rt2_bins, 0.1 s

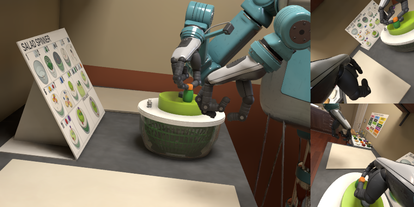R 434 -171 175, -3 29 -96, 99 11 0, 8, tips 18 31 106, 18 62 108, 7 45 63. L 571 47 175, 0 0 -100, -57 82 0, 10, tips 18 -29 107, 18 -65 108, 7 -44 74. Base. Camera 1218 541 402, -67 -70 -25, -74 66 11

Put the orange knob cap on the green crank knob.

0 128 128 130 128 128 128 216 127 124 128 127 133 127 128 127 130 128 128 128 128 128 128 229 128 128 128 128 128 128 128 128 128 128 128 128
